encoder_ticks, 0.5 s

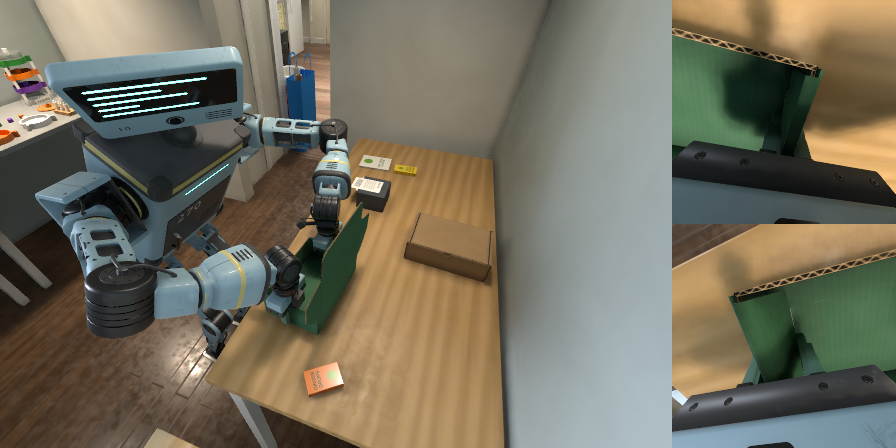R joints 133 29 -118 102 -84 66 -109, 499 -136 21, 0 0 -100, 2 100 0, 34. L joints 120 27 -102 100 -94 78 -107, 503 99 18, 3 0 -100, 1 100 0, 9. Torso joints 349. Base. Camera 812 -508 780, -32 67 -67, 90 43 1
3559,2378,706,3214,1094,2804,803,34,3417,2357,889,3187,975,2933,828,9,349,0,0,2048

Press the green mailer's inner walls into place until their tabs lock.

3564,2402,707,3222,1096,2806,787,0,3411,2355,886,3184,969,2925,828,0,349,0,0,2048
